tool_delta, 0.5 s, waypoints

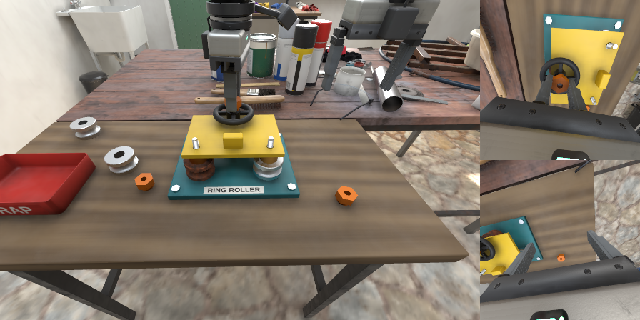R 217 143 362, 0 100 0, 100 0 2, 101. L -13 177 359, 0 100 0, -15 0 -99, 29. Base. Head 0 43. Camera 1100, 0 68 73, 100 0 0

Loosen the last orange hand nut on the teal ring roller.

R500500500 L500500500500500437471 B500500500
